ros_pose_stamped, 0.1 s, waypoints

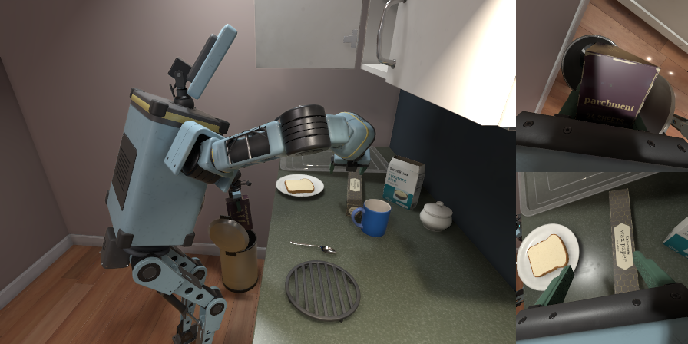R 558 -353 1047, 41 46 -78, 74 -67 0, 94. L 440 292 598, 9 -4 -100, -39 -92 0, 49. Camera -198 -950 1475, 48 77 -42, 84 -54 -2
right_pose: {position: {x: 0.5580, y: -0.3531, z: 1.0468}, orientation: {x: -0.864, y: -0.383, z: -0.299, w: 0.135}}
right_gripper: {position: 0.0943}
left_pose: {position: {x: 0.4398, y: 0.2917, z: 0.5975}, orientation: {x: 0.979, y: -0.199, z: 0.047, w: 0.008}}
left_gripper: {position: 0.0492}

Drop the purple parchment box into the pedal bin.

right_pose: {position: {x: 0.5748, y: -0.3762, z: 1.0310}, orientation: {x: -0.882, y: -0.341, z: -0.304, w: 0.118}}
left_pose: {position: {x: 0.4352, y: 0.3057, z: 0.5267}, orientation: {x: 0.992, y: -0.127, z: 0.015, w: 0.005}}
left_gripper: {position: 0.0464}
